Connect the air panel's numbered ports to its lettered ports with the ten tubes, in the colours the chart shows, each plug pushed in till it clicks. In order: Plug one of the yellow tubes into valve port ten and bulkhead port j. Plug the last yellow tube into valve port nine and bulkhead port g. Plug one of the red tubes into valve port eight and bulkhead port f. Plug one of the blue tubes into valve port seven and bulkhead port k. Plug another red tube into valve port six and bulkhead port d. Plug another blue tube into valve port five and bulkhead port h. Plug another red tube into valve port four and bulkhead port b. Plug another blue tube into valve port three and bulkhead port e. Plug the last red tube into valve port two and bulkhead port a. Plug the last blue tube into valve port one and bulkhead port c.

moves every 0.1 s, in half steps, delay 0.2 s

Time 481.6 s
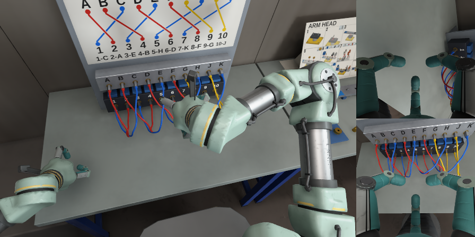C555 R506626349479569569588544483042t500471633i525515632m475515633e579593342 L417678327489578562473438573042t500529632i525486633m475485632e379638237

hold
hold
hold
hold
hold
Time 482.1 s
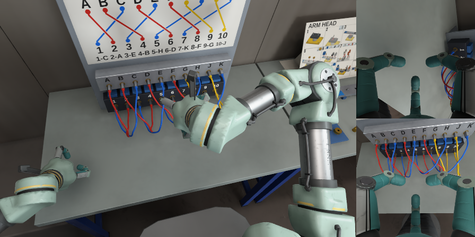C555 R506626349479569569588544483042t500471633i525515632m475515633e579593342 L417678327489578562473438573042t500529632i525486633m475485632e379638237

done
